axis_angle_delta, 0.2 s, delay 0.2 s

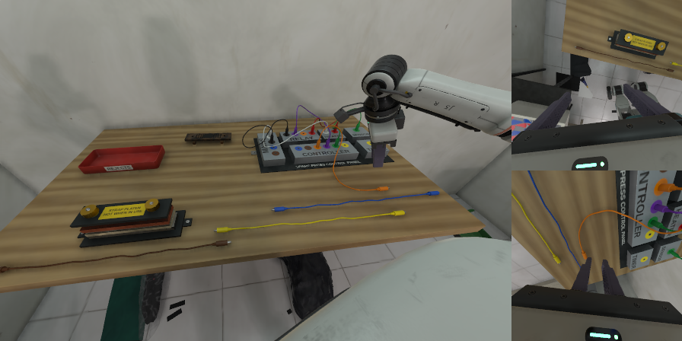R 346 -563 107, -8 -43 -90, 72 -65 24, 26. L 411 326 287, 0 0 -100, 0 -100 0, 128. Base. Head -29 42. Camera 144 -40 439, 66 -36 -66, -48 -88 0

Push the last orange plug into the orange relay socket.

right position: -2.5 -1.1 -1.6; rotation: -0.19 0.71 0.67 17.6
left position: 0.0 0.0 0.0
